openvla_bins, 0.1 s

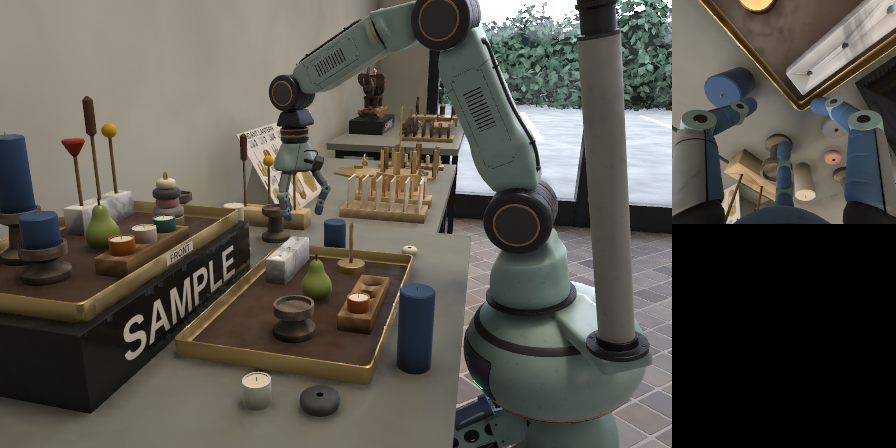R -83 -31 1199, 3 96 28, -100 5 -7, 69, tips 0 -43 147, 37 22 147, -37 22 147. Base. Camera 428, 1 -96 -29

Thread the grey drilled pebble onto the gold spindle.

125 128 137 128 115 125 124 128 128 128 128 128 128 128 128 128 128 128 128
